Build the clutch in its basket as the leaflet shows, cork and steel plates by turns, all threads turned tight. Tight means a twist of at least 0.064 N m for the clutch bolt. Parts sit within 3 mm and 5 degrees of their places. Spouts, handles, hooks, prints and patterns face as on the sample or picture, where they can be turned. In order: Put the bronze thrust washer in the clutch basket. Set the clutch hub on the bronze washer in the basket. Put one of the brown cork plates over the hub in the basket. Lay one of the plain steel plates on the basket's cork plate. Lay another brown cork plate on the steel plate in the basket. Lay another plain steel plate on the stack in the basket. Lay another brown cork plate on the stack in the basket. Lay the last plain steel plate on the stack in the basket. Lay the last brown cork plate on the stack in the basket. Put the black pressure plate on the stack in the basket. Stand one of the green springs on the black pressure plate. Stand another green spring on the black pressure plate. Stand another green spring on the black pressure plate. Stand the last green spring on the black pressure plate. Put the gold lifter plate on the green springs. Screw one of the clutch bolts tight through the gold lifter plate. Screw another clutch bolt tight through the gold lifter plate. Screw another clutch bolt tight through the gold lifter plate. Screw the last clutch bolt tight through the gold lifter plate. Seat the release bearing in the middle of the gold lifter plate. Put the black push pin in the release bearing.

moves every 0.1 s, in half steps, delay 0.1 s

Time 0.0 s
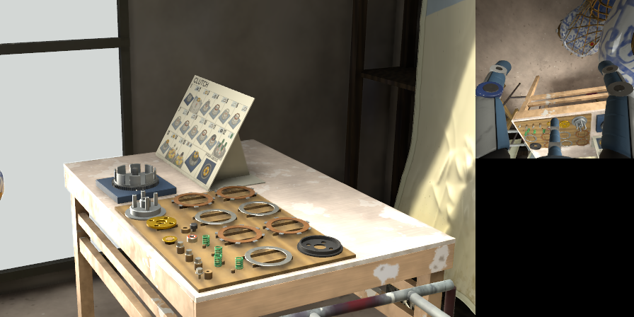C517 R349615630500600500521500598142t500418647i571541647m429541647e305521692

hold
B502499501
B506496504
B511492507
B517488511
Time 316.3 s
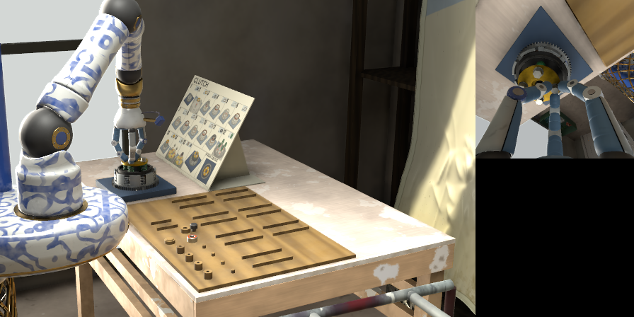C517 R426654752498600501437499422012t500487647i513507646m488507647e434547683

R500502500500484500500t500499500i496498501m500500499
R499500498500540500500t500503499i498498499m504498498
R500500500500584500500t500508497i494496496m507496496
R500500500502602499500t500510496i491495494m511494494
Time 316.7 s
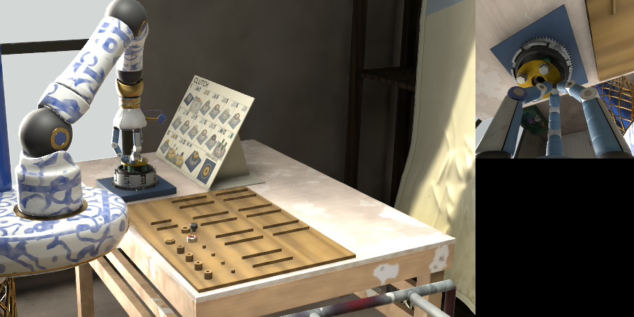C517 R426654752498600500451499413010t500487647i511506647m488507647e436548683

R499500498500606500500i489495494m511493494
R499500498500606500500
R500500500500606500500
R500498500500606500500i490496494m510493494
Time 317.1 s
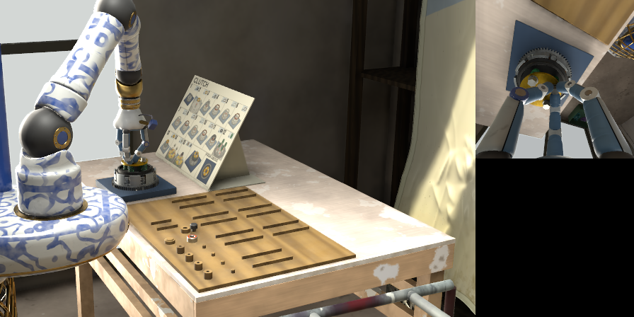C517 R426655752498600502404499472007t500489647i510506646m490507646e429545684

R498500501500606500500
R498500501500606500500
R498498501500606500500
R498500501500606500500e459494508
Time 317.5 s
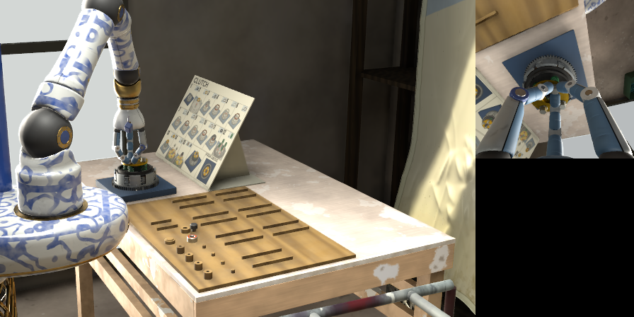C517 R426655752500600502412499547007t500489647i511506646m490507646e422543685

R500500500500606500500
R500498500500606500500
R500500500500606500500
R500500500500606500500t500509495i490497495
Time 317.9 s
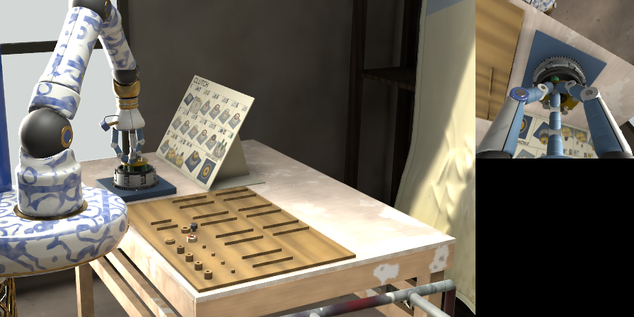C517 R426655752502600501471499596007t500489647i511506646m490507646e414542687

R501500502500606500500
R501500502500606500500
R500500500500606500500
R500500500500606500500
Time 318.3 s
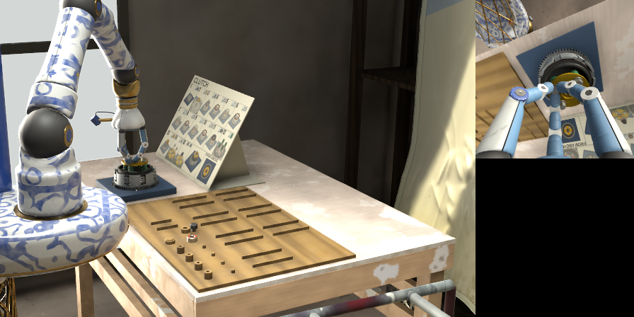C517 R426655752502600499547499588007t500489646i510506646m490507646e409543689

R501500502500606500500
R501500502500606500500
R500500500500606500500e467506510
R502500499500606500500
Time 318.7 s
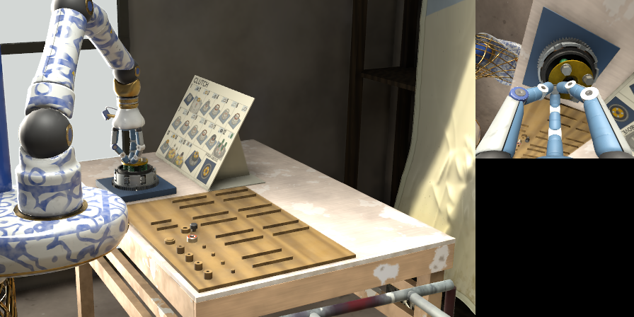C517 R426655752501600498596500530007t500489646i510506646m490507646e403544691

R502498499500606500500
R502500499500606500500
R500500500500598500500
R500498500500562500500i490498496m510492494
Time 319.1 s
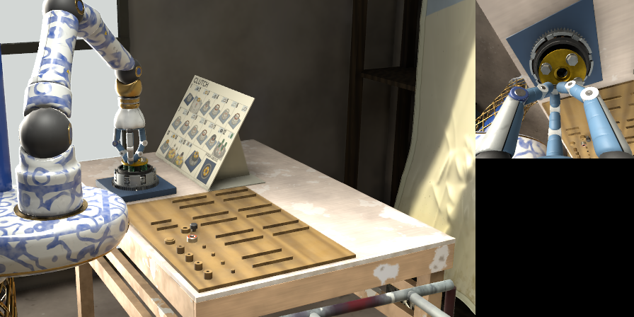C517 R426655752499600498589499454007t500489646i510506646m490507646e397545693

hold
R502500499500504500500
hold
R499498498500502500500t500510495i489496494m513492492
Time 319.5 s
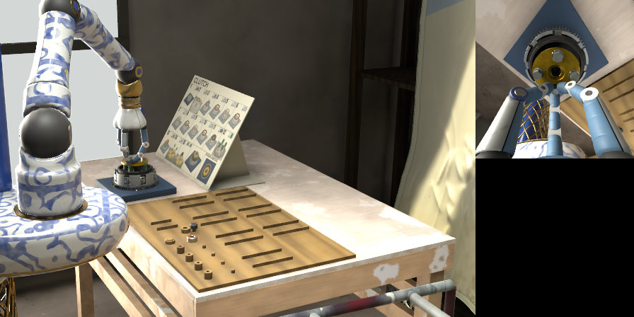C517 R426655752499600498572499431007t500489646i510507646m489506646e396546693

R499498498500512500500t500512494i487494493m515491491
R500500500500526500500m516491490
R500500500500534500500
R501498498500534500500
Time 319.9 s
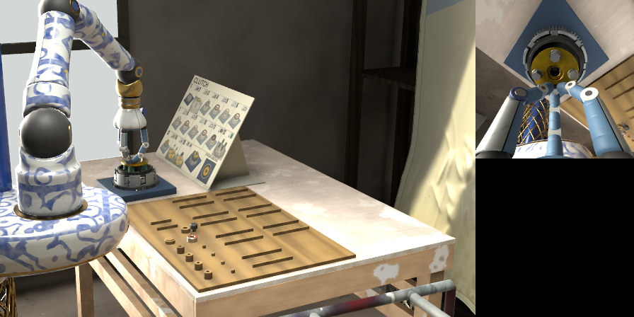C517 R426655752499600498565499424007t500490646i510507646m489506646e395546693

R501500498500534500500
R499500498500534500500
R500498500500534500500
R500498500500534500500
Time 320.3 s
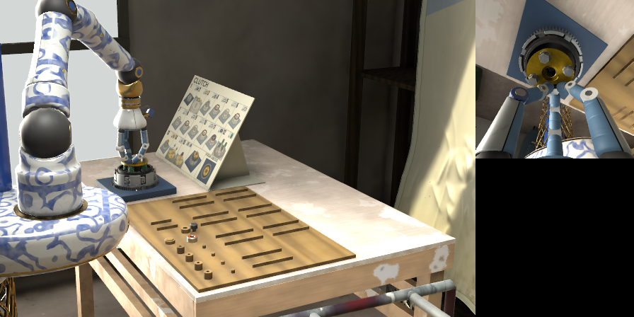C517 R426655752498600499544499410007t500490646i510507646m490507646e393546694

R501500498500534500500
R501500498500536500500
R500498500500536500500t501511495i489497495m513491492
R500498500498534501500t501512494i486497493m514490491
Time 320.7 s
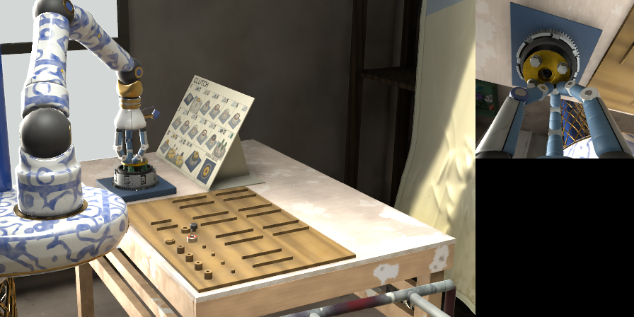C517 R426655752498600499520500402007t500489646i510506646m490507646e391547694

R502500499500534500500t501513493i485496492m514488490
R501500498500532500500e486506502
R501498498500526500500
R502500499500516500500t501513493i486497493
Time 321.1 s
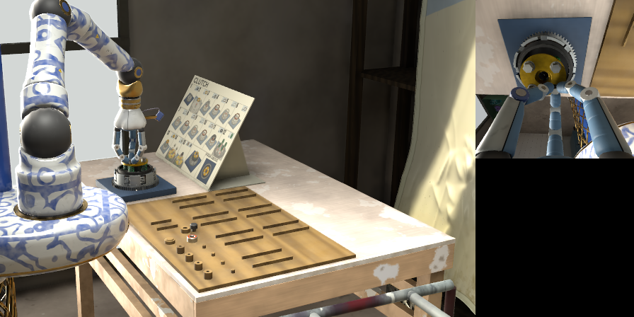C517 R426655752498600500495499400007t500490646i511506646m491507646e389548694

R501500498501512502500
R501498498500512500500
R501498498500512500500
R500500500500496500500t501513493i485499493m513487490
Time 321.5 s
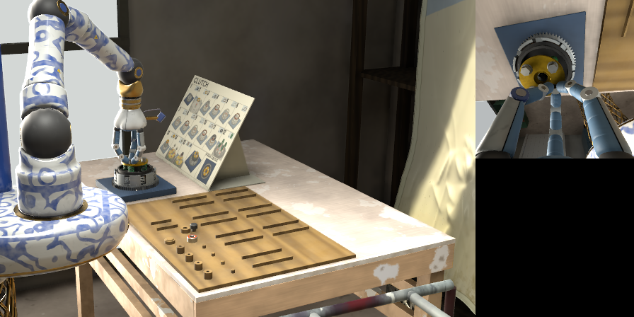C517 R426655752498600500484500401007t500490646i511506646m491508646e388548695

hold
hold
hold
Rt501512493i484499493m512486490
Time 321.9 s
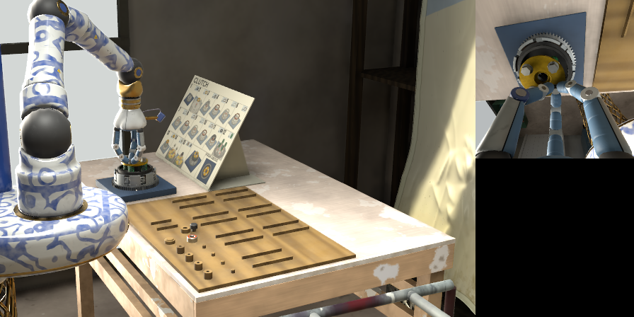C517 R426655752498600500486499401007t500490646i511506646m491508646e388549695

R501500498500496500500
R501500498500484500500
R504500499500480500500
hold
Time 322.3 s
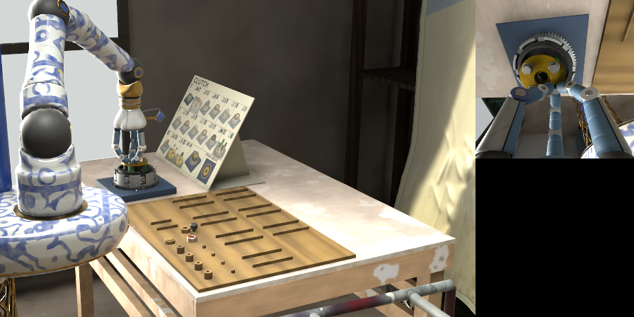C517 R426655752498600500493499400007t500490646i510507646m490507646e389548695

R504500499
hold
Rt501507496i492499496m508492495
Rt500501500i499500500m501499500
Rt500499500i501501500m499500500
Rt500499500i501501500m499501500
Rt500498499i502502499m499501499
